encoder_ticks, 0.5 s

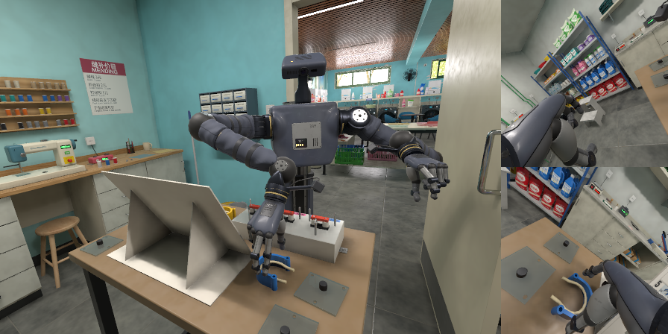R joints 99 33 -118 95 57 -73 106, 614 -201 55, 0 -1 -100, 84 -54 0, 93, tips 15 -8 124, 23 98 127, 6 102 125, -10 40 66, -21 39 59. L joints 28 54 -29 133 21 -68 48, 537 218 152, 46 -6 -89, -88 12 -46, 41, tips 15 -8 117, 15 -85 119, 6 -43 74, -10 -40 66, -21 -39 59. Torso joints 690. Base. Camera 1115 -228 415, -97 -2 -25, -1 100 -7
3180,2427,710,3134,2699,1215,3248,93,15,-8,124,23,98,127,6,102,125,-10,40,66,-21,39,59,2368,2658,1715,3557,2291,1277,2589,41,15,-8,117,15,-85,119,6,-43,74,-10,-40,66,-21,-39,59,690,0,0,2048

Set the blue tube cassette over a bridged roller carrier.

3161,2416,689,3122,2680,1237,3272,81,15,-2,126,23,99,126,6,98,125,-10,40,64,-22,40,59,2370,2657,1715,3558,2293,1276,2589,41,15,-8,117,15,-85,119,6,-44,73,-10,-40,66,-21,-39,59,689,0,0,2048
